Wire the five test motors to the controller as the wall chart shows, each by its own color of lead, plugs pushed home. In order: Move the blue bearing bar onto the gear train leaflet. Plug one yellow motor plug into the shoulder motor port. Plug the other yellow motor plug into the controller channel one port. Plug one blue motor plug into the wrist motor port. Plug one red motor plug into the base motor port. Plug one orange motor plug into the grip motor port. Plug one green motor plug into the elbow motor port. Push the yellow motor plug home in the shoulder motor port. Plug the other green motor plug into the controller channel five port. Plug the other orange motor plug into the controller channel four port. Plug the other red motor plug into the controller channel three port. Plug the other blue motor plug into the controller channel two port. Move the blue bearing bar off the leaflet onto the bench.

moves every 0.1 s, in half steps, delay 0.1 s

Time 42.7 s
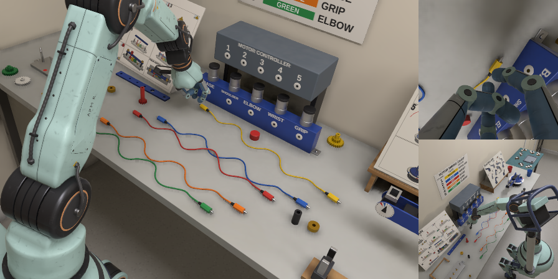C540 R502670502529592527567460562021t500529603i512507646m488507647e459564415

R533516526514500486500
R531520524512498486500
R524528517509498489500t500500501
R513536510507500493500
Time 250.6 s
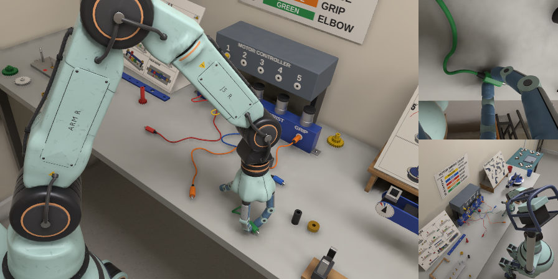C540 R538678391508599486548484414080t500383622i512506649m488506649e469557390

R500508498500516500500
hold
R500502500
hold
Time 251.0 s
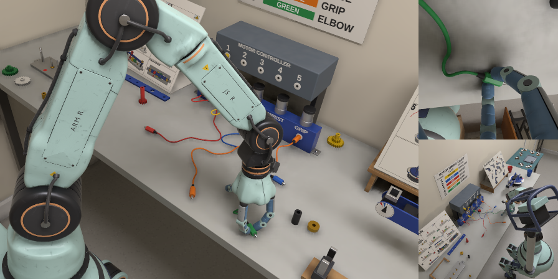C540 R538680390506599485537484409080t500383622i512506649m488506649e471558390

Rt500499499i506504500m494504500
Ri507504499m493504499
Ri507504499m493504499
Rt500501501i508504500m492504500
Ri503502500m497502500
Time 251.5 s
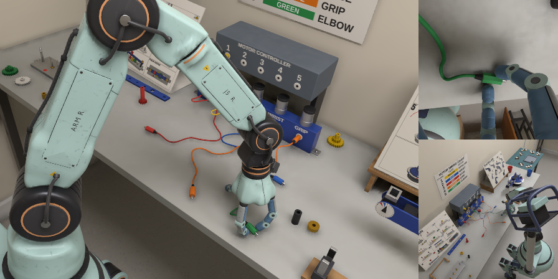C540 R538680390506599485537484409091t500382621i518509648m482510648e471558391

Rm500501499
Rt500499499i499501499
Rt500499499
hold
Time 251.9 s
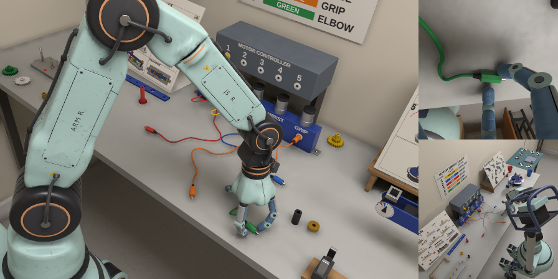C540 R538680390506599485537484409093t500382622i520511647m480512647e471558391

Rt500501501
hold
hold
R497500504500492500500t500499500
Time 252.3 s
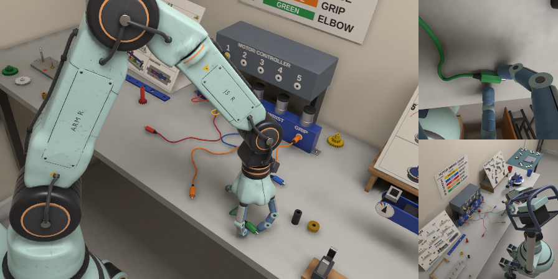C540 R538680390506599485537484409093t500383622i520511647m481512647e471558391

R493500507500480500500t500499499
R491500509500468500500t500500499
R489500511500462500500t500500501
R489502509500466500500t500499499
